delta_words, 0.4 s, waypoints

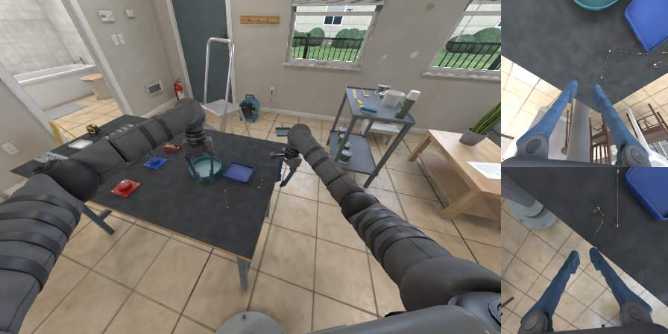R 146 598 551, -18 98 -10, -49 0 87, 22. L -179 478 460, 5 98 -20, 98 0 22, 30. Camera 633, 0 67 74, 100 0 0

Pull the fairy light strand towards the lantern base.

R left 67 up 1 near 2 tipaway 4 ccw 21 tipright 5 close 15 L right 0
